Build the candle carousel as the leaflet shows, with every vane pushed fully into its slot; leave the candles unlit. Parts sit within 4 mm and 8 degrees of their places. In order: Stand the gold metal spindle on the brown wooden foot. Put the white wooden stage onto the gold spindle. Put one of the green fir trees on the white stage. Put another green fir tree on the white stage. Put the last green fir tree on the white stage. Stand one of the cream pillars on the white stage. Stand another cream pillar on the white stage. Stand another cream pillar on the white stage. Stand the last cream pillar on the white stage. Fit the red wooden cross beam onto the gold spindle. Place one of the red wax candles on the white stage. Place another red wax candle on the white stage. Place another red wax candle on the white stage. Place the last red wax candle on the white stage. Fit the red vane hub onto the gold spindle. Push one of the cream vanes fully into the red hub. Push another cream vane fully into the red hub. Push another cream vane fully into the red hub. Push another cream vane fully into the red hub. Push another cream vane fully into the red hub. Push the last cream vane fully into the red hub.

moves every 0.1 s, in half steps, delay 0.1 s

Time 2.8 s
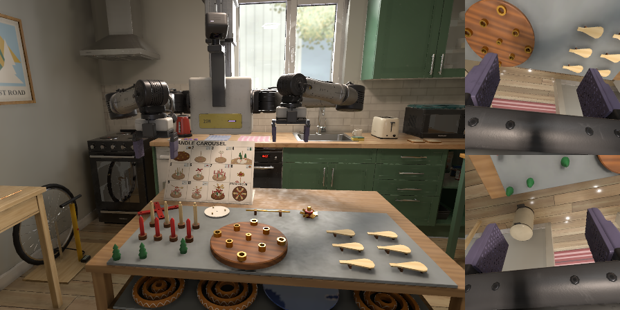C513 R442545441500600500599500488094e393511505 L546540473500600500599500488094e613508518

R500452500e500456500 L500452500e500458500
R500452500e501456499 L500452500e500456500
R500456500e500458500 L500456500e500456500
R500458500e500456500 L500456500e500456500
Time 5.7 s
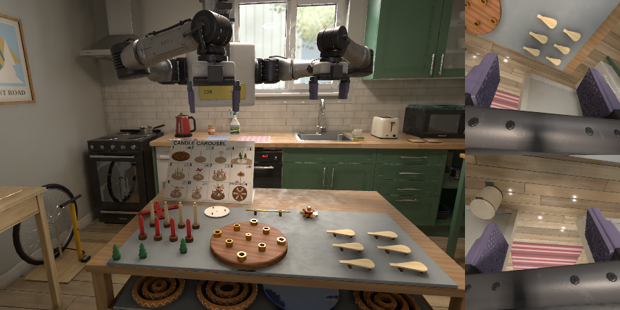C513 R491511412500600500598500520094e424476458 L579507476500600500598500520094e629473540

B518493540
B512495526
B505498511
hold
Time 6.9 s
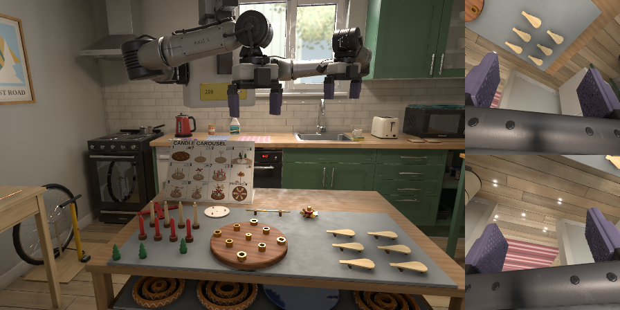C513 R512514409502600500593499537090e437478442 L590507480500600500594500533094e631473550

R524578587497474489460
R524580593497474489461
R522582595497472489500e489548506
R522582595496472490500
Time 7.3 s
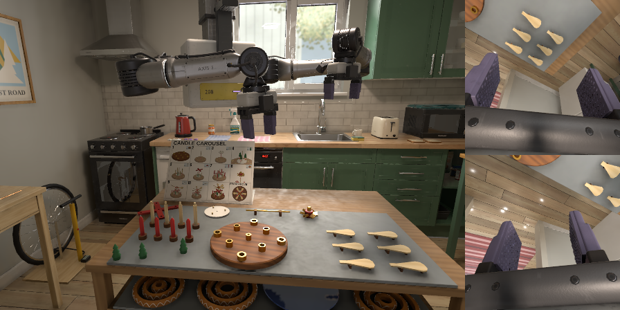C513 R517531427510600498583493555054e432490443 L590507480500600500594500533094e631473550

R522580595496472490500
R524580596496470490500
R522580595494472489500
R522580595494472489500
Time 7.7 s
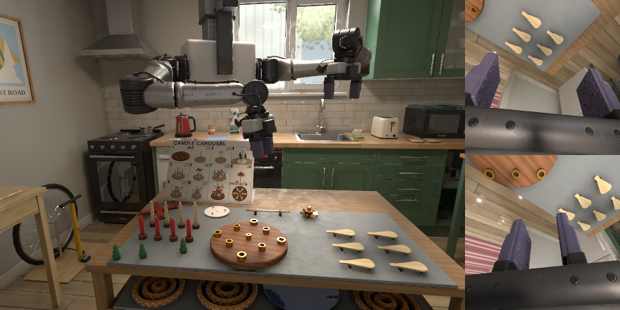C513 R522549448517598497569490572033e432501445 L590507480500600500594500533094e631473550

R522580595493472490500
R521582593491472489500
R521586590491472489500e524554527
R521588587491472489500
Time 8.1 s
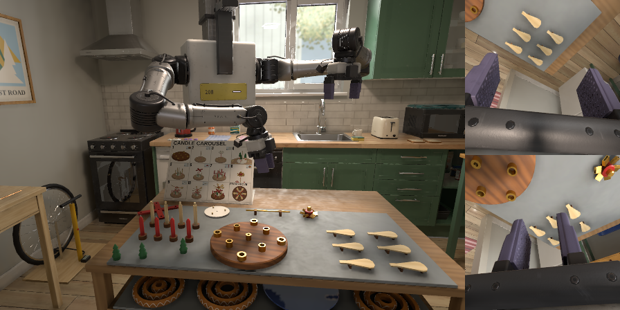C513 R527567469526596496551489586033e436514450 L590507480500600500594500533094e631473550

R519592583490472490500
R516596580490472490500
R515600571489472489500e523558542
R515598562487472490500e520554542
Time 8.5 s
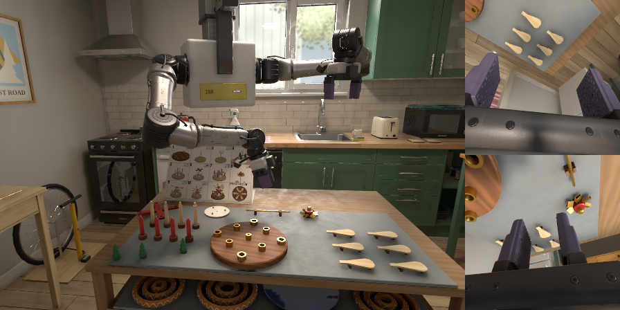C513 R531587488534594496530493595033e442528458 L590507480500600500594500533094e631473550

R509582548489478492500e516544538
R506566534493484493500e510534530
R503552514496492496500e506524523
R501540504
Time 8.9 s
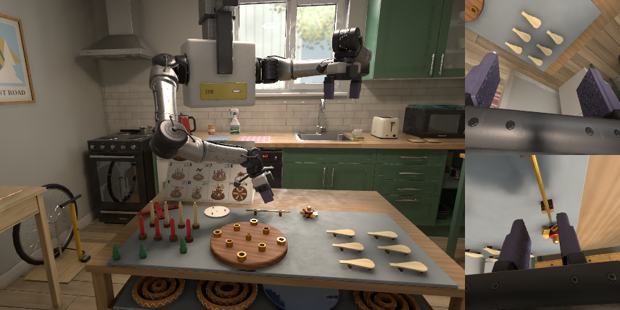C513 R534606499541591495513499599033e446537466 L590507481500600500594500533094e631473550

R499522501
hold
hold
hold
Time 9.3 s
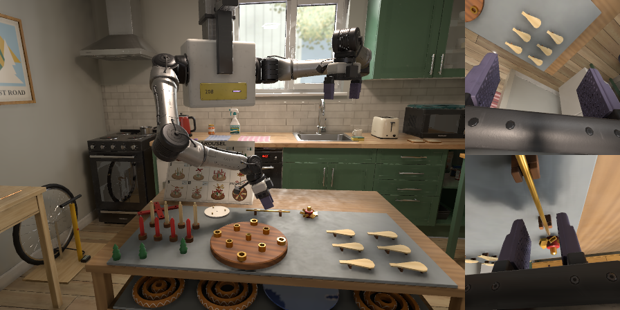C513 R534611500542591495512500599033e446540468 L590507480500600500594500533094e631473550

R500518500
R500534500
R499534501500498500500
R500524500
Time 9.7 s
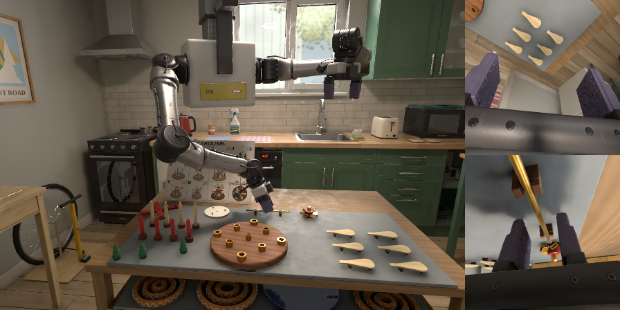C513 R534616500542591495512500599033e446542470 L590507481500600500594500533094e631473550

R500512497
R500504500
hold
R500500500500500500466
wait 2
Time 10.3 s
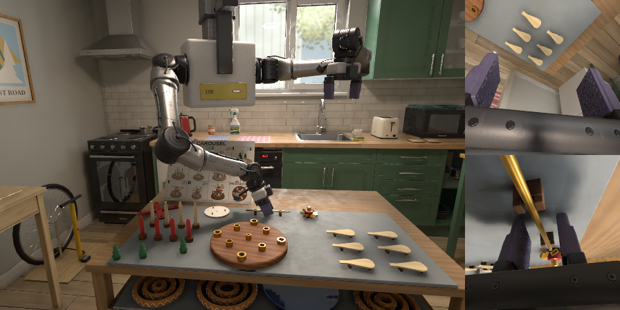C513 R534619499542591495512500599033e446543471 L590507480500600500594500533094e631473550

hold
hold
hold
hold
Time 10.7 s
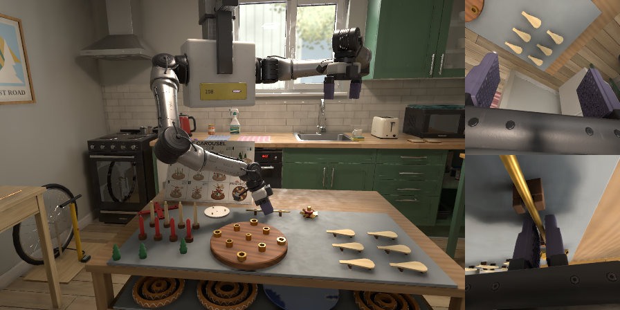C513 R534619499542591495512500599006e446543471 L590507480500600500594500533094e631473550

hold
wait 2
R500488500
R499472499501502501500
R497454494504506504500e498478476
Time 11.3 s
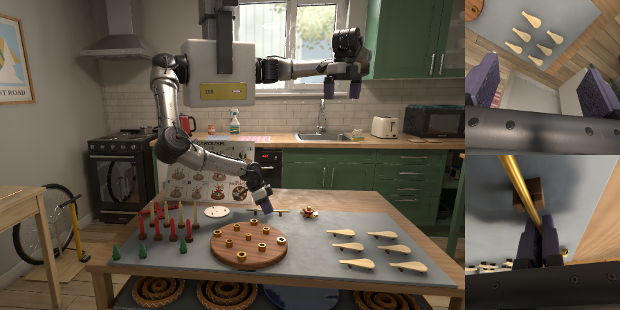C513 R534618500542591495512500599005e446543471 L590507481500600500594500533094e631473550

R494444489509512508500e498470470
R487440479519528518500
R480442472531544528500
R476444468539554532500
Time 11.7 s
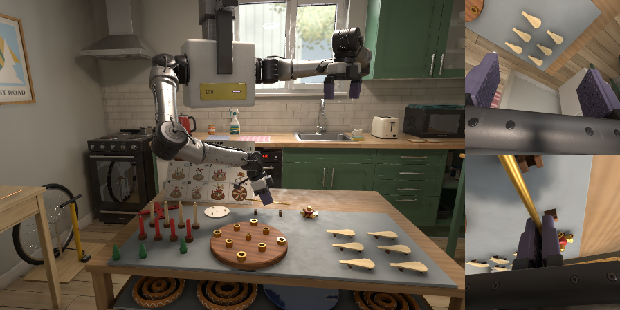C513 R532606497535594498524494597005e445537465 L590507480500600500594500533094e631473550

R476442465541556532500
R476446459541556529500e481478479
R474450452541556526500e477478480
R474454447543558525500
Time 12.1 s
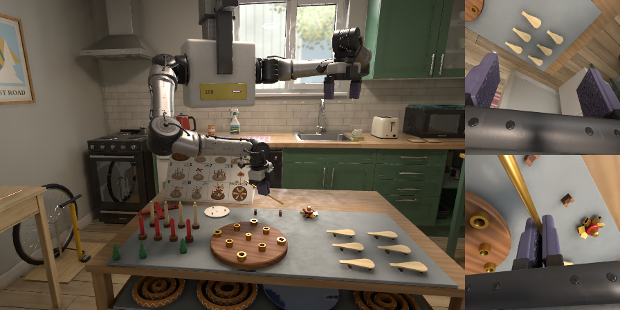C513 R527594489515597517564477574005e442532461 L590507481500600500594500533094e631473550

R474462444544558524500
R473468439544556521500
R472474434544556518500
R474478427544558515500
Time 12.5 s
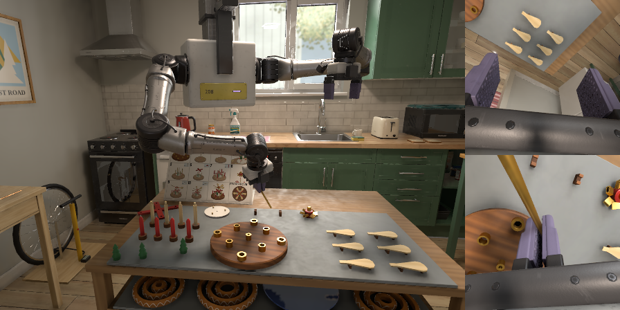C513 R521585477512589543592473530005e435530459 L590507480500600500594500533094e631473550

R475482425544558512500
R478486428545558508500
R480492432545556505500
R481498434545554502500
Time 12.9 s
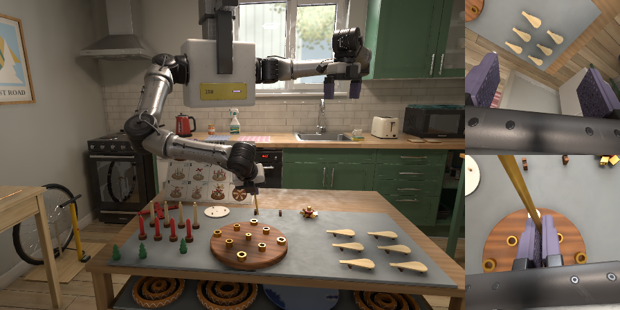C513 R515580461528572563596481479005e427531459 L590507480500600500594500533094e631473550

R480506435544552498500
R485518452540548497500
R493528473532540495500e492524520
R500528489520524497500e500518514
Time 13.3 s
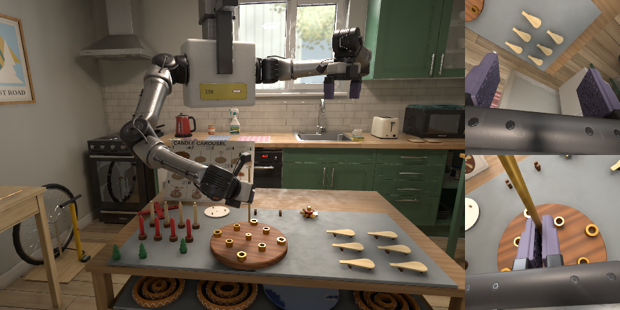C513 R511581447555550568579495439005e423536463 L590507480500600500594500533094e631473550

R500526494507510499500e506512508
R501524499
R500522500
hold
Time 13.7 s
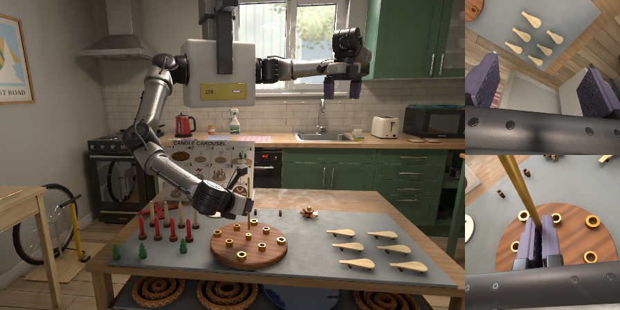C513 R511587445563542565572500430005e424539466 L590507480500600500594500533094e631473550

R500504500
hold
hold
hold
R500504503
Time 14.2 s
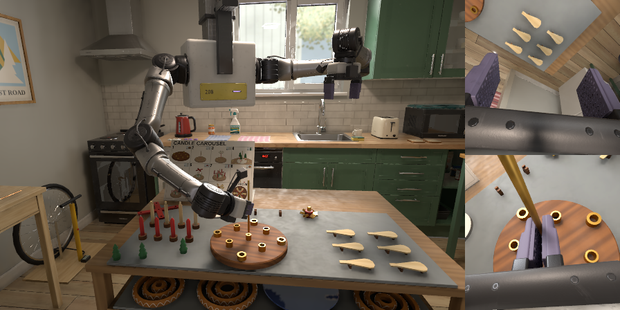C513 R511589445563542565572500430005e425539466 L590507480500600500594500533094e631473550

R500508503
R499510501501500501500
R500510500
R500510500
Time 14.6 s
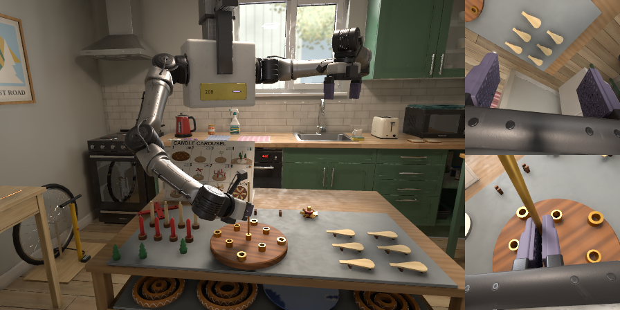C513 R511591446563542565572500431005e425540466 L590507480500600500594500533094e631473550

R500510500
R500510500
R500510500
R500510500
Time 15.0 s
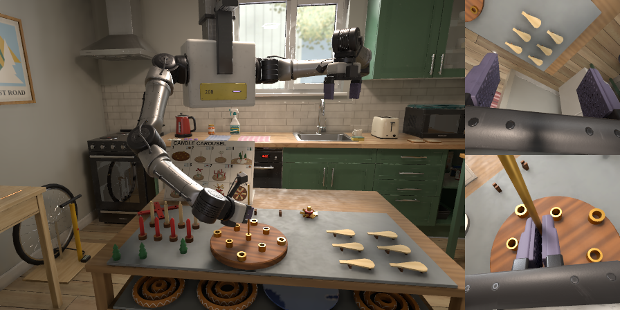C513 R511593446563542565572500430005e427540467 L590507480500600500594500533094e631473550

R500510500
R500510500
R500508500
R500504500
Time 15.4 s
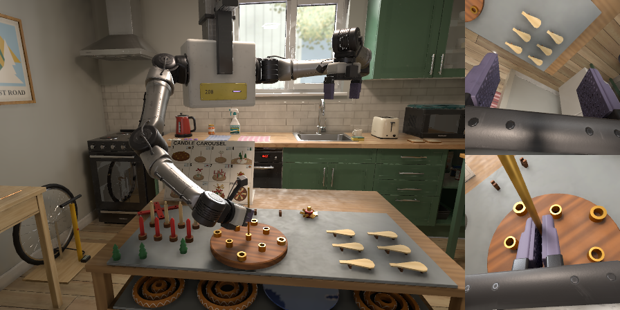C513 R511595446563542565572500430005e428541467 L590507480500600500594500533094e631473550

hold
hold
R500502500500500500521
hold
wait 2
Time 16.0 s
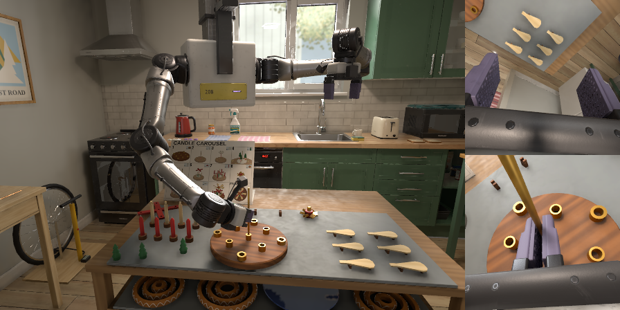C513 R511595446563542565572501431009e429541467 L590507480500600500594500533094e631473550

hold
hold
hold
hold
R487492487 L486514497499508501496
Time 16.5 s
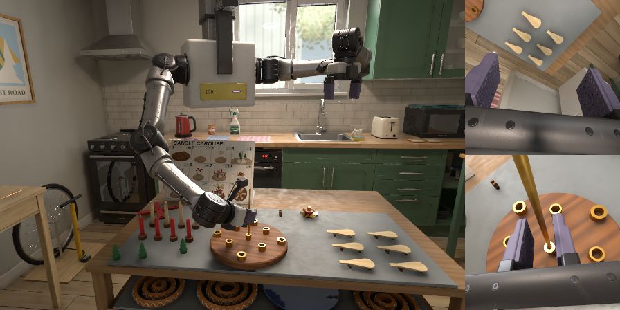C513 R511596446563542565572501431026e429541467 L590507480500600500594500533094e631473550

R473482473 L469532492497518503500
R457470461497500500500 L445554485494532503500
R447464460493496499540 L428572480493542504500
R443462475472482497540 L415586478492548506500
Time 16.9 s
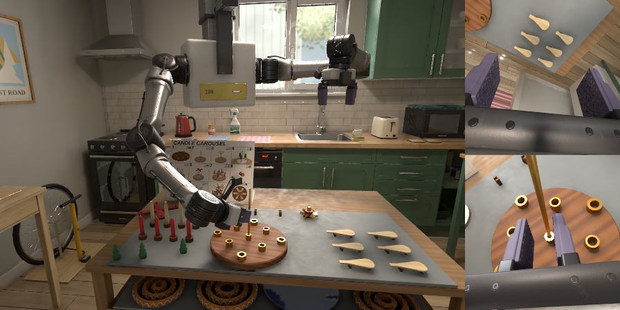C513 R505592441563543565572500431026e425539465 L584513479498600498598502519090e630476547

R445460496449468498540 L409590475489552506500
R447460526441460495540e408460488 L409592475486554506500e474544447
R452462551441458492540 L411594477487552504500
R460464575443456489539 L412594475486550503500
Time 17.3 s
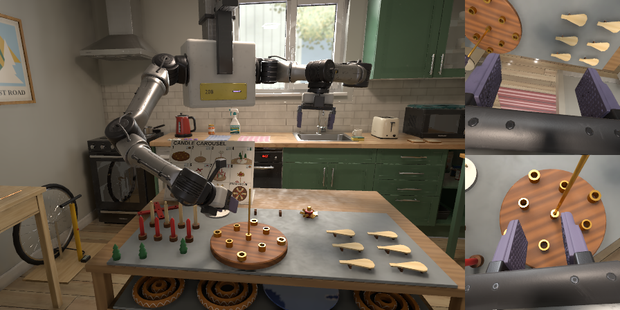C513 R493583440551562560584478451047e409532462 L564533473492599492598506480090e625486535

R466468589445454485500 L413594477484550502500
R471478601446452484500 L419590480486546500500
R474490606447452482500 L426582481489540500500
R480506598449450481500 L446562484492530500500
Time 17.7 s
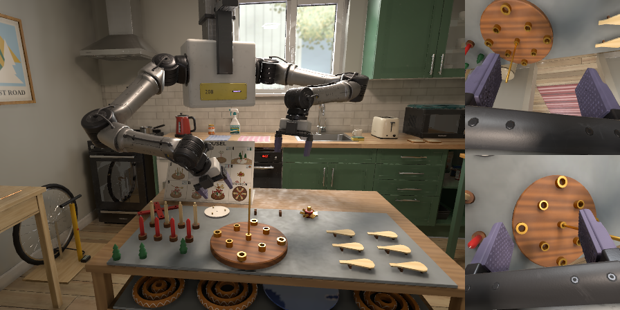C513 R485577458540581543590457496083e391526466 L545554469487598486584503445090e617498523

R485520584452450481500 L466540489492520500500
R491530572453452479500 L486518494e490506490
R492538565452452478500
R492546562450450476500e479516530 L501500499500500500500
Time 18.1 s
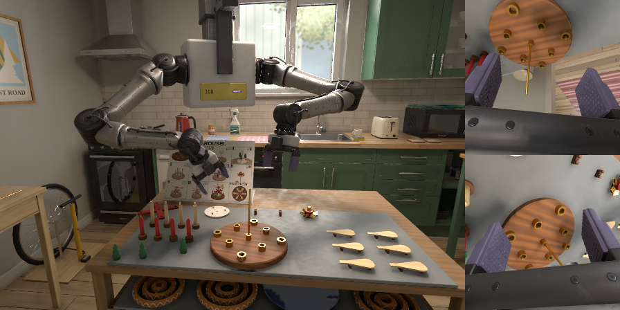C513 R482580477540588525575453546086e383527472 L536563466484597483574500432090e611504518

R494552561452450475500
R494554561452450475500
R495556562452450475500
R498556562453452474500
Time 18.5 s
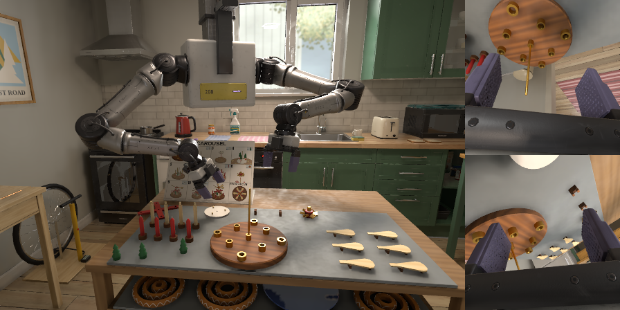C513 R480591491550586509542467585086e378532480 L536563466484597483573500432090e611504518

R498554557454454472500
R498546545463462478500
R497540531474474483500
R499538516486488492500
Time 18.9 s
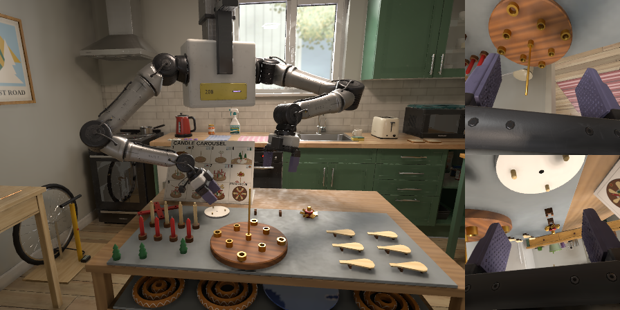C513 R480603504564577501505494600086e375538490 L536563466484597483573500432090e611504518

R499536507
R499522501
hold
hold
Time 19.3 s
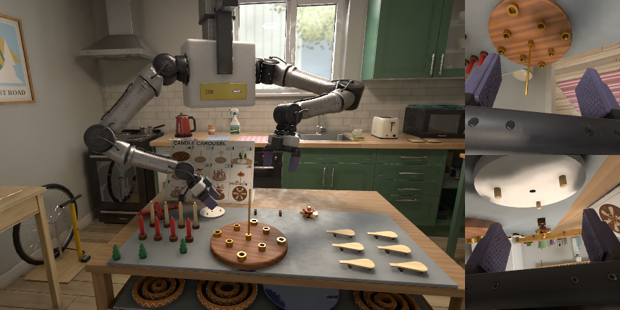C513 R480610506567574500500500600086e376541494 L537563466484597483574500432090e611504518

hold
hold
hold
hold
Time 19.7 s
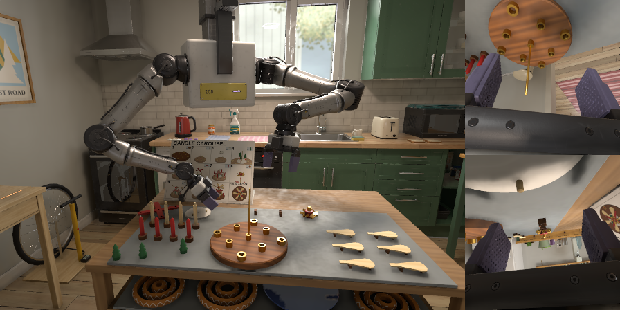C513 R479610506567574500500500600086e376541494 L537563466484597483574500432090e611504518

hold
R483488500
R460472500
R429460498
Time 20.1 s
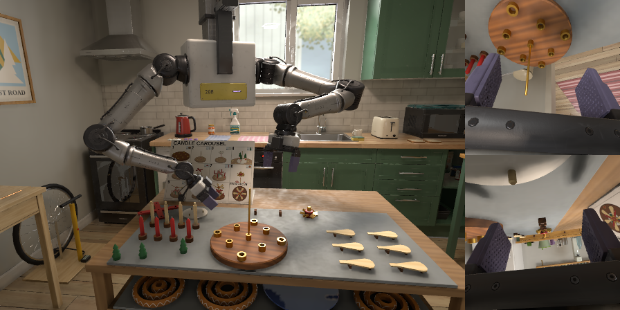C513 R478609506567574500500500600086e374540494 L537563466484597483574500432090e611504518

R412458495
R419490488
R443526484
R472540489
